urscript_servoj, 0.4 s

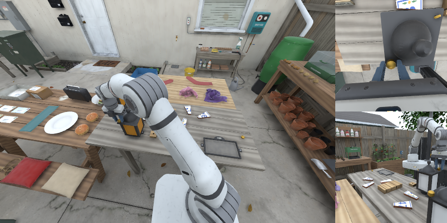R joints -53 41 79 0 60 -125, 444 501 202, 0 0 -100, -5 -100 0, 30. Torso joints 577. Base. Camera 4 156 760, 69 5 -72, 7 -100 0
servoj([-0.9186, 0.7132, 1.3738, -0.0031, 1.0538, -2.1742])
rq_move(186)
set_torso([0.577])
set_base([0.000, 0.000, 0.0000])

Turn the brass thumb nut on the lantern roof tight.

servoj([-0.9185, 0.7123, 1.3763, -0.0004, 1.0514, -2.9086])
rq_move(211)
